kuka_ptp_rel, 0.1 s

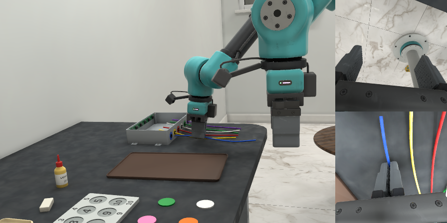R joints -15 65 76 -33 43 46, 764 -57 31, 10 -2 -99, -10 -99 1, 3. L joints 10 26 114 -31 41 14, 541 409 170, 0 0 -100, 0 -100 0, 94. Camera 573 1047 350, 24 -95 -21, -97 -23 -8

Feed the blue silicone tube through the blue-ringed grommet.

R: PTP_REL {A1 0.01, A2 0.13, A3 -0.41, A4 0.16, A5 0.23, A6 -0.23}
R: GRIP(0.0)
